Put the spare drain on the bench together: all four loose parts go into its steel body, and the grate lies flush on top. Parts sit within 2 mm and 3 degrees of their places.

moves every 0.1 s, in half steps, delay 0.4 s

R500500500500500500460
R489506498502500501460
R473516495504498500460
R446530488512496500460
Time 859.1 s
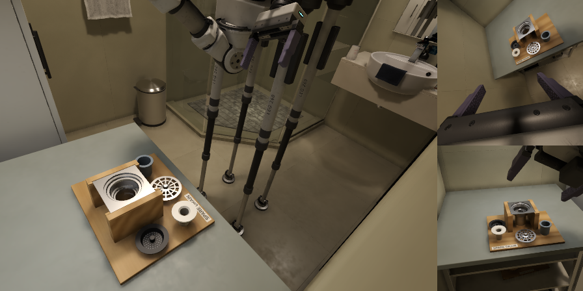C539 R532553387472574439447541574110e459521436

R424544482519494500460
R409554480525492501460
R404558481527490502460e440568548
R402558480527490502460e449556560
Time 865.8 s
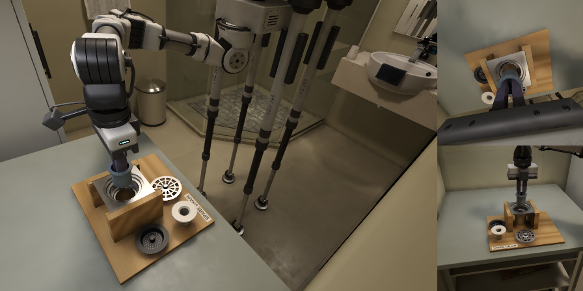C539 R462603342501600500440501580010e444556430

R500556500
R500548500
R500536500
R500524500
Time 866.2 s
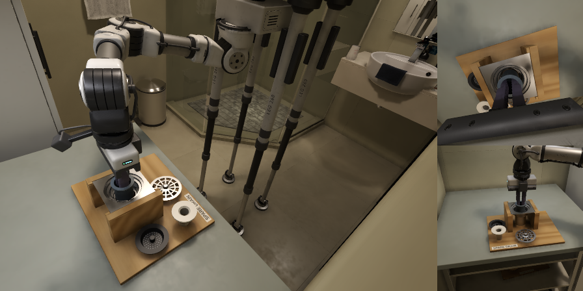C539 R462615342501600500440501580009e442562431

R501512498
hold
hold
R500500500500500500495
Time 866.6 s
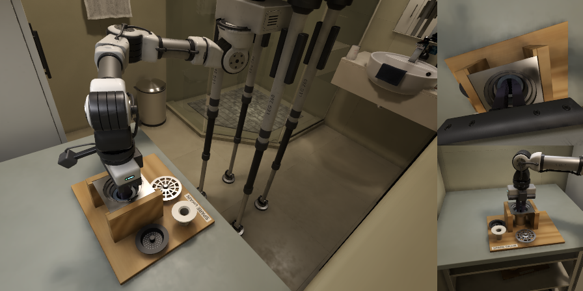C539 R462622342501600500440501580010e442565431

R500500500500500500495
R500500500500500500495
hold
hold
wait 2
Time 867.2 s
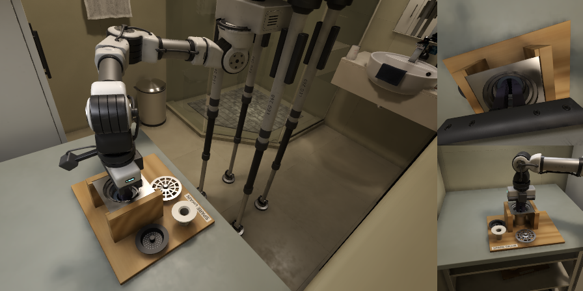C539 R462623342501600500440501580006e441566431

hold
R500480500
R500458500
R500430500499500502500
R501416498498500503540e507462500
R511410497495502509540e510456499
R529418494491502515540
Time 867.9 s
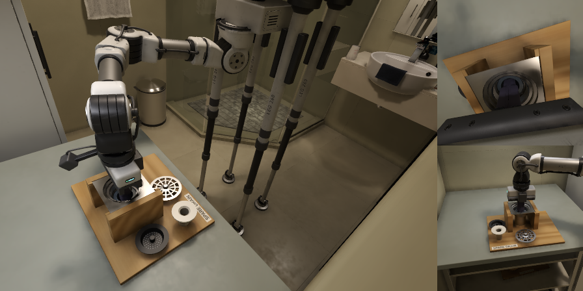C539 R462621342501600500440501580000e442564431

R562448491486504522540
R592478488483506525540
R607496486482506526540
R610498485482506526500
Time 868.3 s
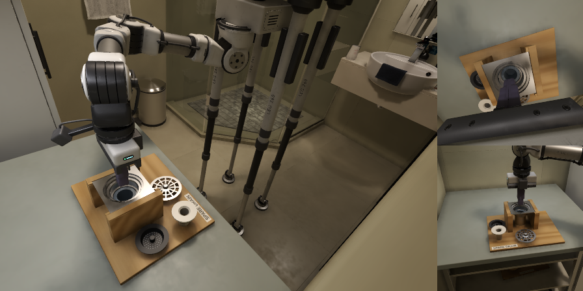C539 R462607342498600498440501580001e443558431

R607504486482506526500
R597516487483504525500
R562546491485504521500
R526568495488504516500
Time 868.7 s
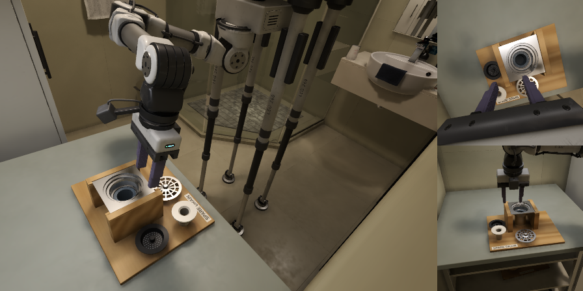C539 R478600340481597487443500582059e448549427

R504570498494502510500
R499550497497500505500
R500526500
hold
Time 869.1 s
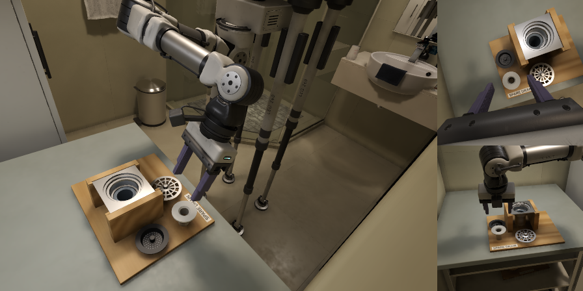C539 R497604337464590477446500584070e457544417

hold
hold
R493512496
R487524494
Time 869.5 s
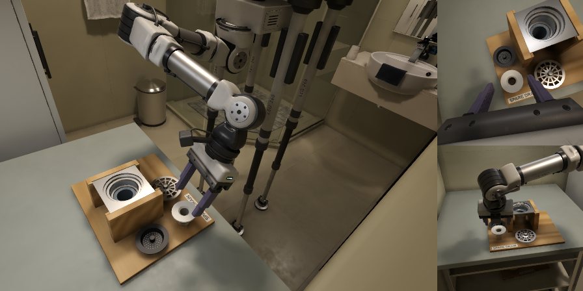C539 R497614337459588474447500585070e458548414

R485534493498500499500
R489532495
R494530499
R498522499
R501512498
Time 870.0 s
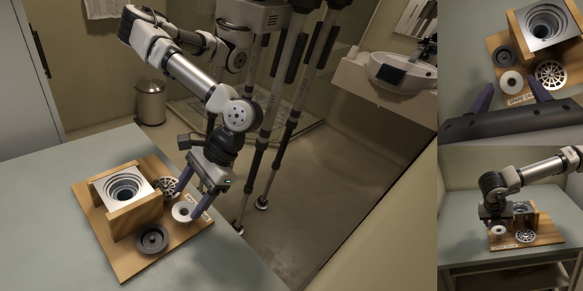C539 R496618336460588474446500584070e457550414

hold
hold
hold
R500500500500500500481
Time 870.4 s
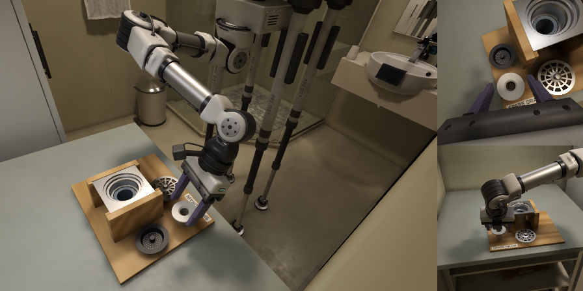C539 R495623336460588474446501584070e456552414

hold
hold
hold
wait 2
R499500502500500500494
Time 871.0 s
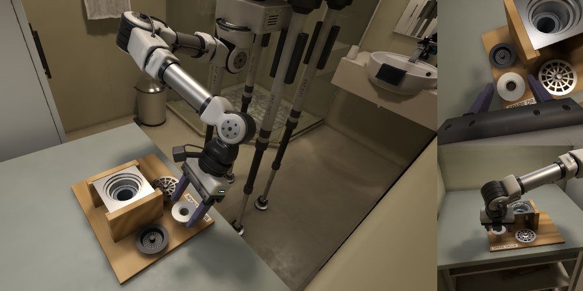C539 R495623336460588474446501584068e456552414

hold
R500500500
hold
hold
R500482500
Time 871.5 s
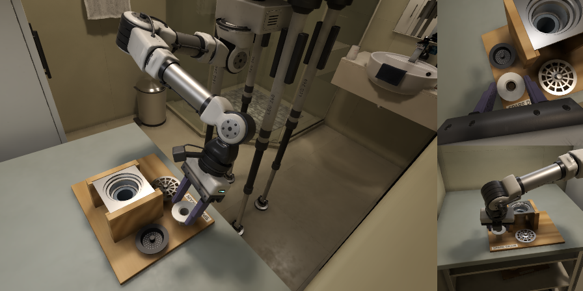C539 R495623336460588474446501584057e456552414

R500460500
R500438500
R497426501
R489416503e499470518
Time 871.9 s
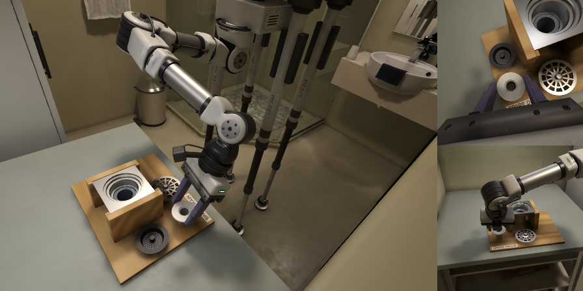C539 R495623336460588474446501584057e456552414

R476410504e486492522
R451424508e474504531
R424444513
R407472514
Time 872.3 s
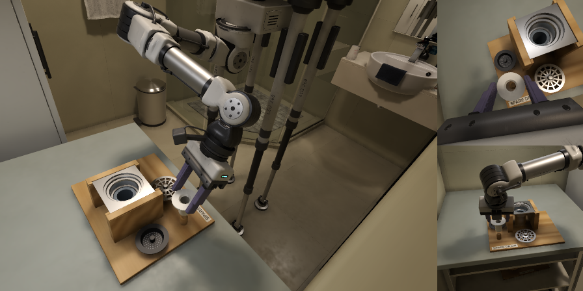C539 R495610336460588474446501584057e456547416

R404492516
R405506514
R409508515
R427508512
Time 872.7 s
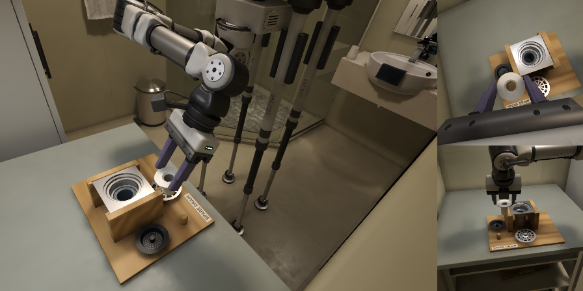C539 R483596337460588474446501584057e452546423

R451506508
R475502503
hold
hold
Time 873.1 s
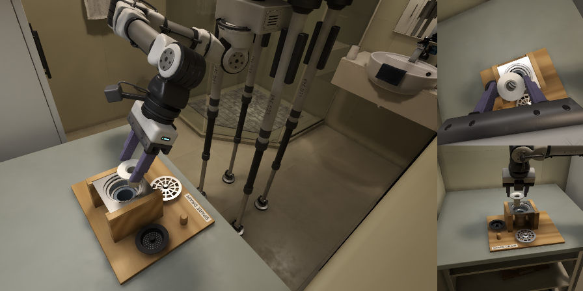C539 R465597340460588474446501584057e445547434

hold
R503516499
R503534502
R503548502
R502552501
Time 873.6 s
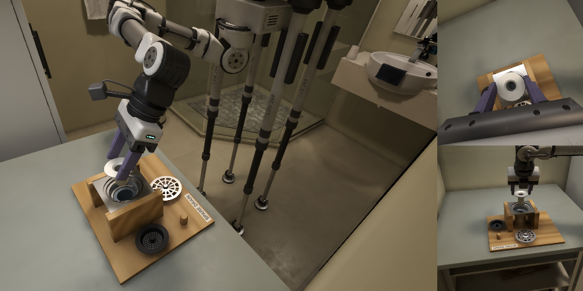C539 R460597341460588473446501584057e443548438

R500548500
R500540500
R500530500
R500522500
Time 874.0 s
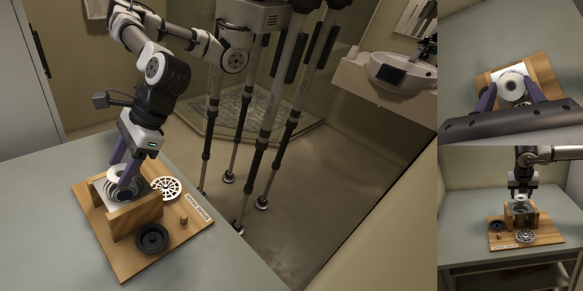C539 R460603341460588473446501584057e442550437

hold
hold
hold
R502500501500500500510
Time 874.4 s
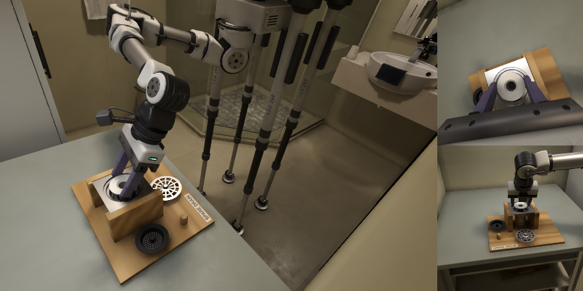C539 R460612341460588474446501584057e441554437

R500500500500500500506
R500500500
hold
R500500500500500500497
hold
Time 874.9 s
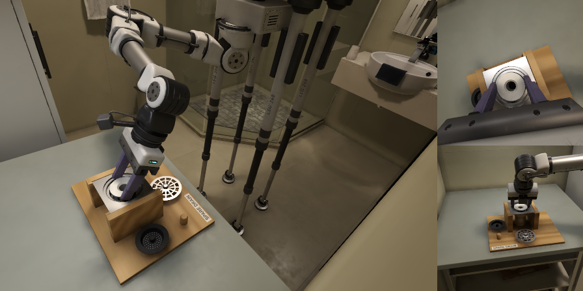C539 R460613341460588473446501584057e441555436

hold
hold
hold
R501480498500504500500
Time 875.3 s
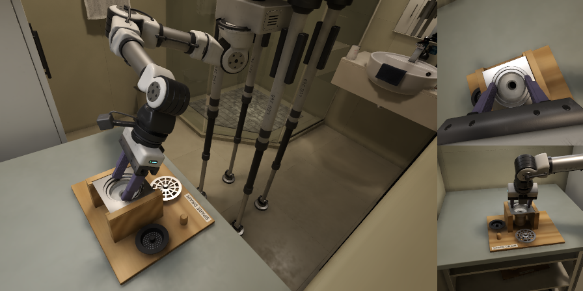C539 R460613341460588473446501584060e441555436

R506462494500510500460
R526458476501520503460
R546474460501532503460
R556490450501538503500
R552498452499540502464
R550500456499540502500
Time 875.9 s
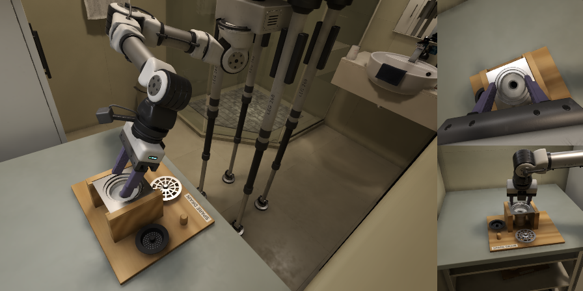C539 R462607340458588476452501588060e444552433

R549502457499540502500
R548514459500538500500
R542532465500538500500
R529556476501538503500e556526447
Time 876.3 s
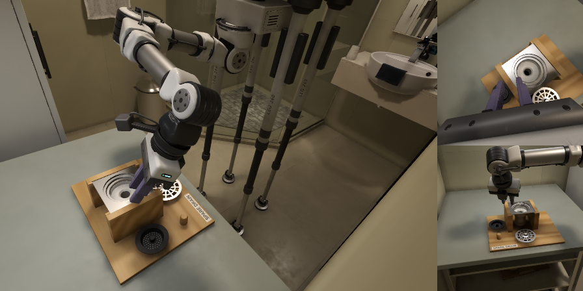C539 R473606330452587489478500598020e456551415

R516572489501536503500e543526461
R507568497499524502500e522522479
R502552501500512500500e508520491
R499528502500504500500e499516497
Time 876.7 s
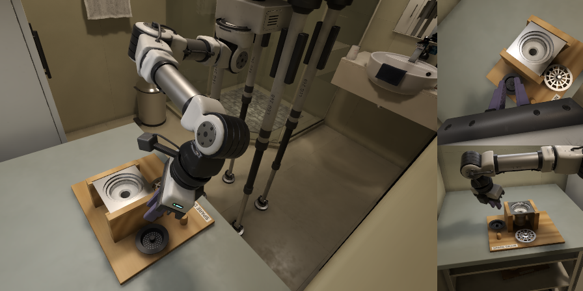C539 R481610323450587501502500600019e466554404

Re498508499
hold
hold
hold
